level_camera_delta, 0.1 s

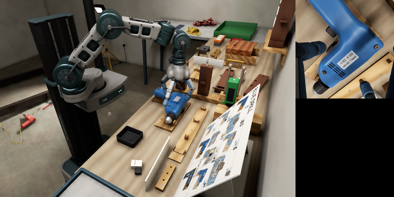R 122 518 817, -1 100 -2, 86 0 -51, 95, tips 0 -57 158, 124 0 139, 0 57 158, -124 0 138. Base. Camera 624, -2 55 83, 100 3 0

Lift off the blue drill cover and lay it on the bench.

R500503500500500500494t500505500i500500499m500495500r500500500 B500500500
